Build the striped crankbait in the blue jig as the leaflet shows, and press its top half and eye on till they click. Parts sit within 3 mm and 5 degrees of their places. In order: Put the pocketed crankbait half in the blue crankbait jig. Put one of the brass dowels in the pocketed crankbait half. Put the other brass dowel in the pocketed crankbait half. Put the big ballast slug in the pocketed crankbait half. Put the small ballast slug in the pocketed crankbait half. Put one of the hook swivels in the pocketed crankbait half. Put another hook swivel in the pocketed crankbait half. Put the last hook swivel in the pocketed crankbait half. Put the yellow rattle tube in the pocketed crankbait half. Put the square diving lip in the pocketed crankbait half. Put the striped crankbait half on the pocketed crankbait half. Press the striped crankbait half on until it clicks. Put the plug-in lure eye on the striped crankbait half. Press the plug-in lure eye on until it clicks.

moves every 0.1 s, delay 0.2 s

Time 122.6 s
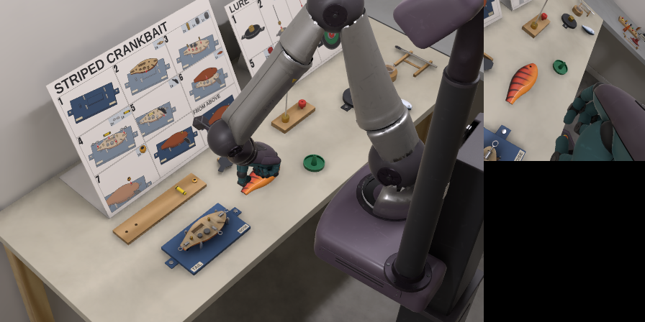C545 R510809540496600496568505573008t517530606i518564608m506543574r490541566l479539560e543683528

R437524533
R433527535
R433530535
R437534533
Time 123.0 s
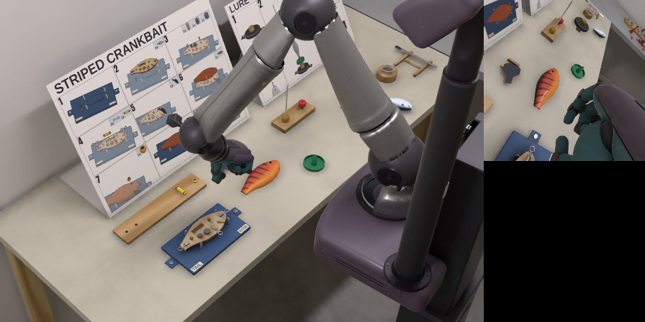C545 R492815549497600496568505573008t517530606i518564608m506543574r490541566l479539560e529694534

R444537529
R458537523
R472535516
R485529509
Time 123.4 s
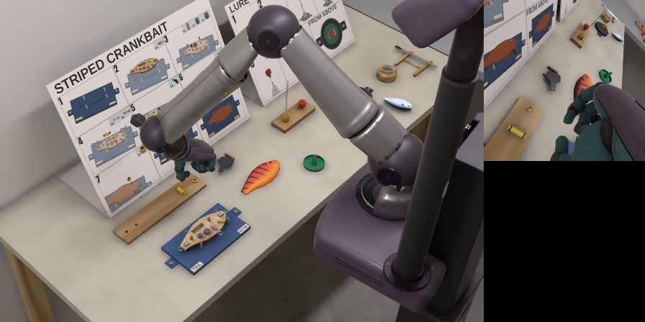C545 R470827560497600496569505573008t517530606i518564608m506543574r490541566l479539560e516711539

R493523504
R498516501
R500511501
R501506500500500500500
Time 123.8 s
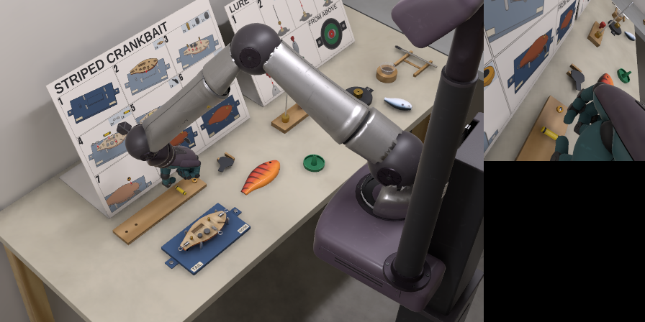C545 R466835562497600496568505573008t517530606i518564608m506543574r490541566l479539560e512718541

hold
hold
hold
R503507502e496504497
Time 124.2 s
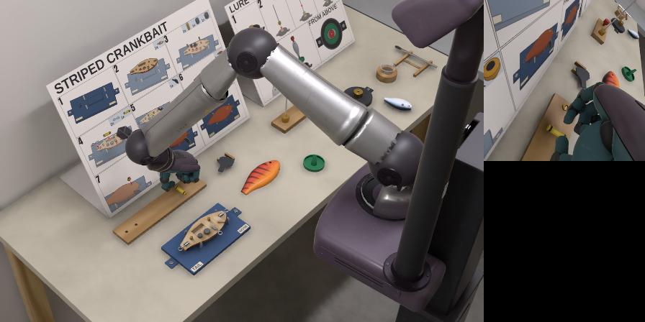C545 R466838562497600496568505573008t517530606i518564608m506543574r490541566l479539560e511720541

R504514503e495508498
R504518503e494512500
R503517502
R502513501
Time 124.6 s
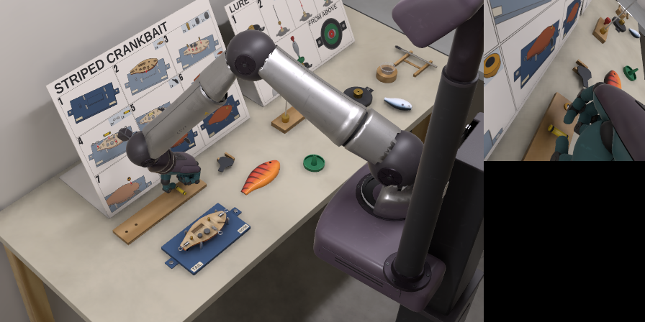C545 R467841563497600496568505573008t517530606i518564608m506543574r490541566l479539560e510722540

R502509501
hold
R501503500
hold
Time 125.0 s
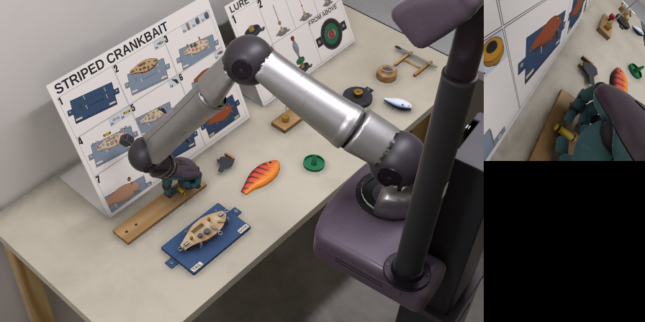C545 R467845563497600496568505573008t517530606i518564608m506543574r490541566l479539560e509724541

R501500500
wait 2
Rt500505500i500495500
hold
Ri500494500
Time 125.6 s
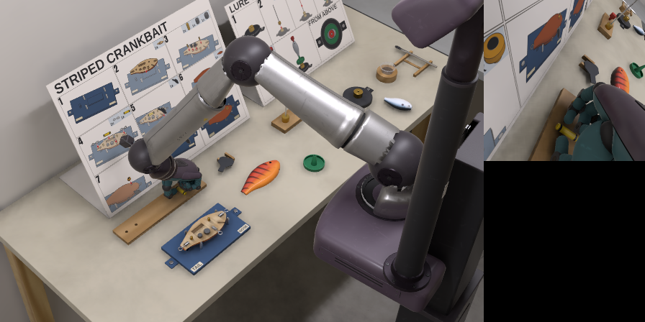C545 R467845563497600496568505573007t517531606i518563608m506543574r490541566l479539560e509724541

Ri501494500
Rt500501500i501494500
Rt500497500i501494499
Rt500499499i500498498
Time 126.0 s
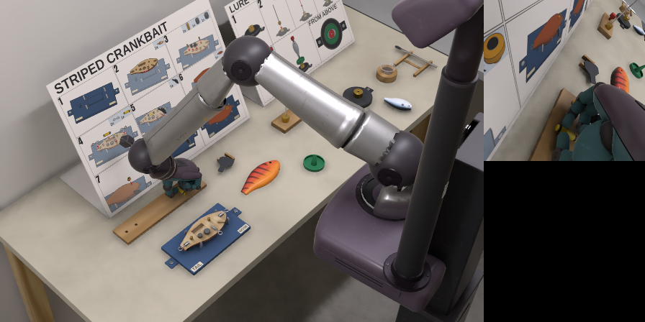C545 R467845563497600496568505573000t517535607i519556609m506543574r490541566l479539560e509724541

Rt500502498i500499498m500500497r500500497l500500497
hold
Rt500504498i500498499m500500497r500500497l501500497
Rt500503499m500500497r500500497l501501498
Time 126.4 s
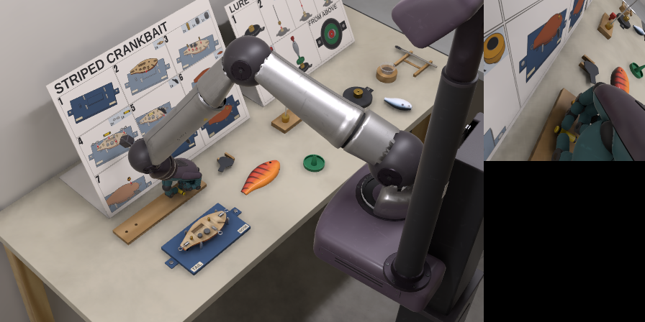C545 R467845563497600496568505573000t517535606i519555608m506543572r490541564l478539558e509724541

Ri501497499m500500497l501501498
Rm500500497r500500497l500500498
Rr500501498l500500498
Rm500501498
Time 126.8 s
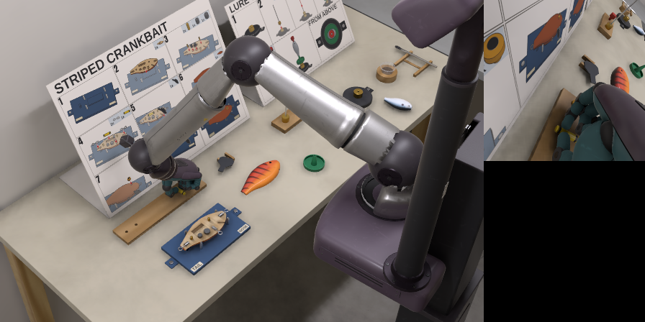C545 R467845563497600496568505573000t517535606i519555608m506544568r490541561l479540555e509724541

R501497500
R501494500500499501500
R502491500500496501500
R502488499500492501500
R503485496500486500500
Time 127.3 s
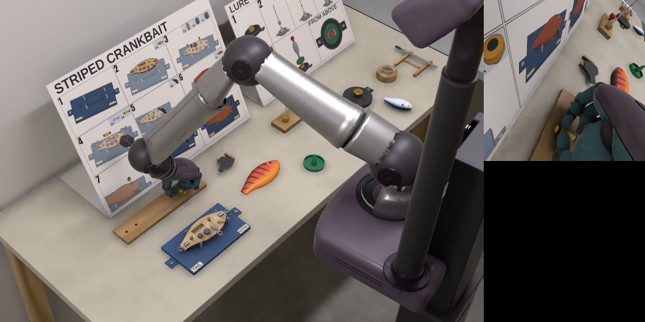C545 R467844563496600496568505573000t517535606i519554608m506545566r490541559l479540554e509723541

R504482492500478500500
R506481486499472500500
R508483480499468500500
R510486476499467500500
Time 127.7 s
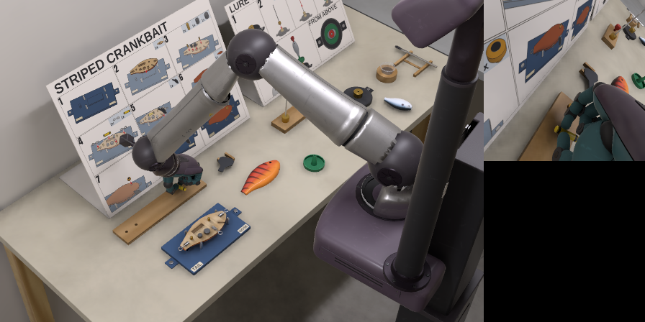C545 R467840562497600495555506583000t517535606i519554608m506545566r490541559l479540554e512716539

R511490473499466501500e512473483
R511493472499466501500
R511495471499466500500
R511497470499466500500
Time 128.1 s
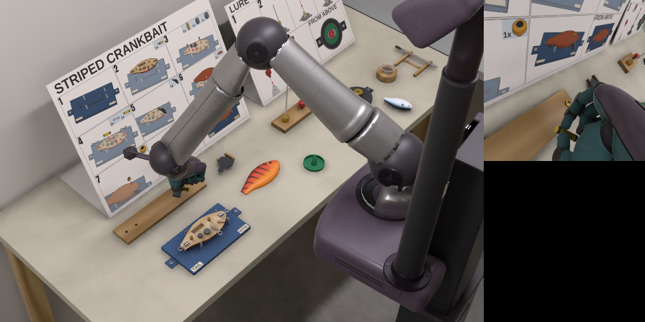C545 R470836554498600494522507597000t517535606i519554608m506545566r490541559l479540554e516707534

R512498470498466500500
R512499470498466500500t501503499i500496498
R512500471498466500500
R511501471499466500500
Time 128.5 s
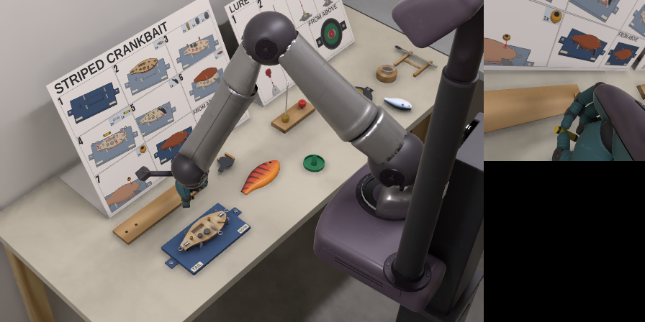C545 R473835545501600492484508598000t517535606i519554608m506545566r490541559l479540554e519702530

R511501471499466499500
R511502472499468499500
R510503476499472499500
R508503481499477500500
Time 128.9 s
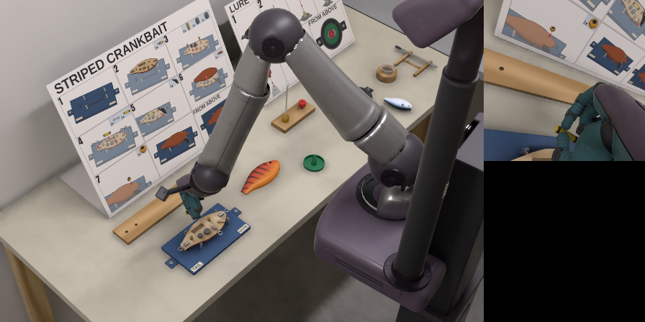C545 R476835536505600492449509586000t518535606i519554608m506544566r490541559l479540554e521699527

R506503486499483500500
R504504491499489500500
R503505496499493500500
R502504498
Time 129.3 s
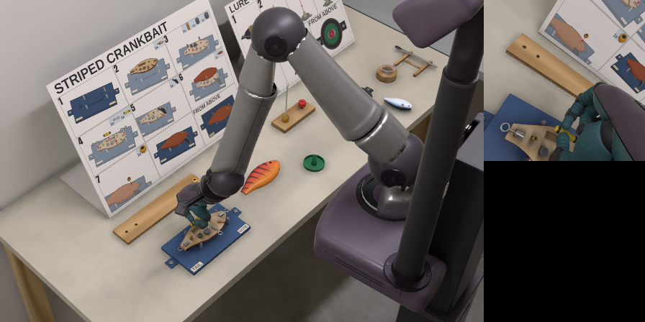C545 R478836530507599493430510571000t518535606i519554608m506544566r490541559l479540554e522699527

hold
hold
R501500500
hold
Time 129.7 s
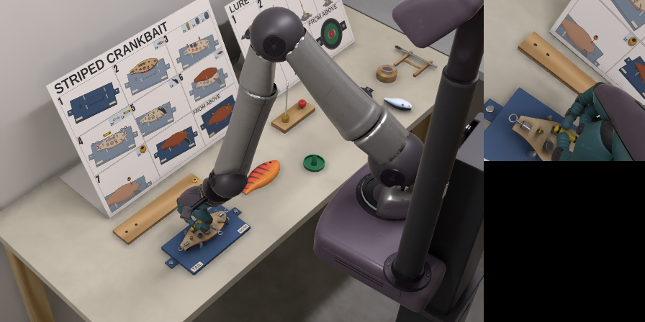C545 R479838529508599493427511568000t518535606i519554608m506544566r490541559l479540554e521699528

hold
R501500501499501502500
R501501501497503503500
R501502502
R501503501
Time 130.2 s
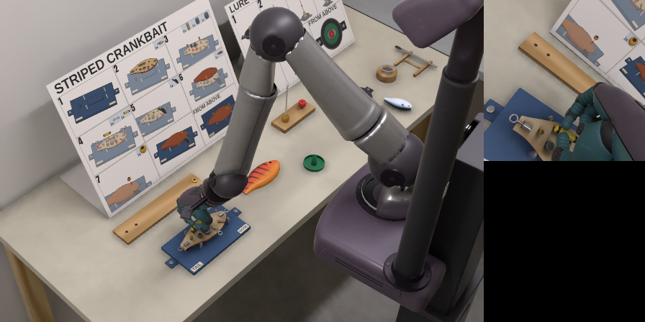C545 R479838529506599492428510568000t518535606i519554608m506544566r490541559l479540554e521700530

R501503501
R501503500
R501503500
R501503500
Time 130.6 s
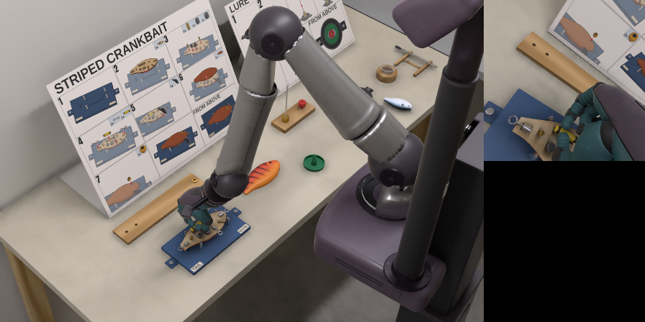C545 R478839529505599490428511569000t518535606i519554608m506544566r490541559l479540554e521701531

hold
R502502500
hold
R502501500
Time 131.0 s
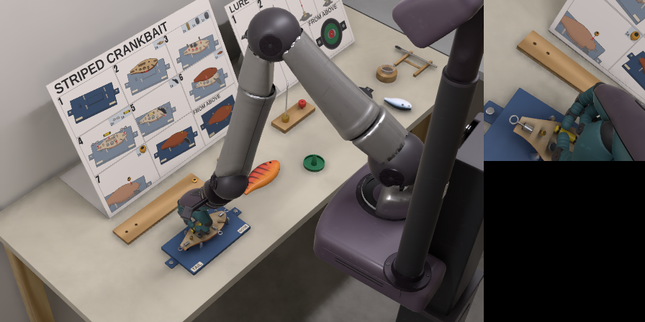C545 R478840529505599490429511569000t518535606i519554608m506544566r490541559l479540554e520702532

hold
hold
hold
Rt500502499i500498499
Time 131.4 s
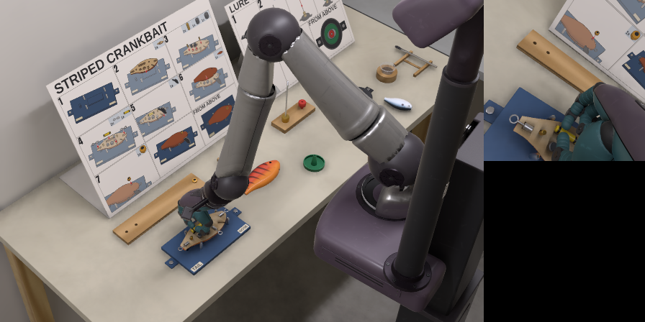C545 R478840529505599490429511569000t518535606i519554608m506544566r490541559l479540554e520702532

Rt500501500i500499500
Rt500498500i500502500
Rt500495501i499505500
Rt500495500i499505500
hold
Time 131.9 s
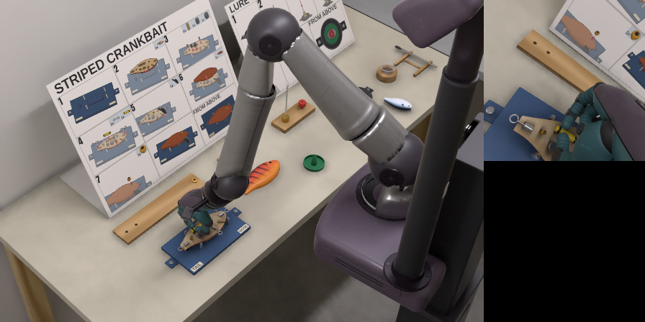C545 R479840529505599490429511569004t518532606i518557608m506545566r490541559l479540554e520702532

R501500500t501497500i500503500
hold
R501499500i500502501
R502496499
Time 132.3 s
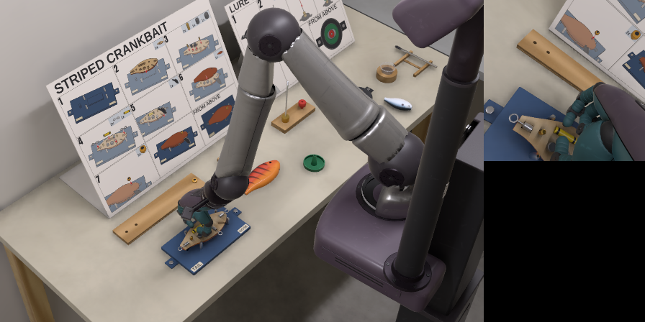C545 R479840529505599490429511569007t518530605i518560607m506545566r490541559l479540554e520702532

R503492498t500498501
R503488498t500498501
R502486499t500499501i500499500
R502486500t500503500i500501500m500499503r500500502l500500502
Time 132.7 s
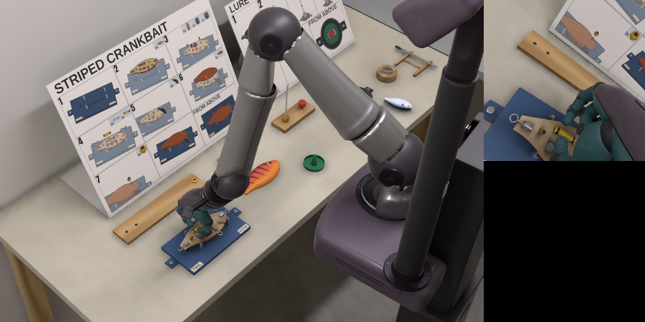C545 R479839529505599490428511569009t518528606i518561608m506545566r490541559l479540554e521701531

R501489501t500504500m500499505r500499504l500499504
Rm500500506r500499505
Rm500500505r500499503l501499503
Rr500500502l500500502
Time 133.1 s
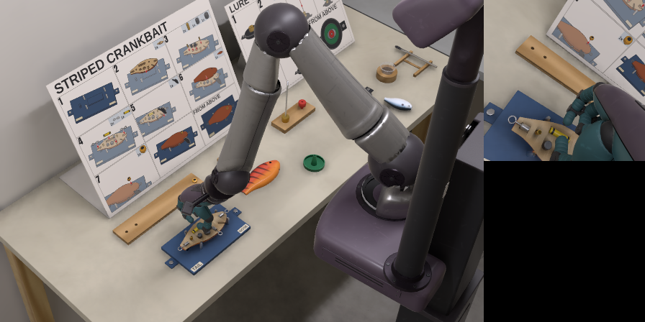C545 R479835529505599490428511569006t518531607i518562608m506544571r490540563l478539557e523697529

Rr500500502
Rl500500501
hold
R502497500
R502494500
R502491500
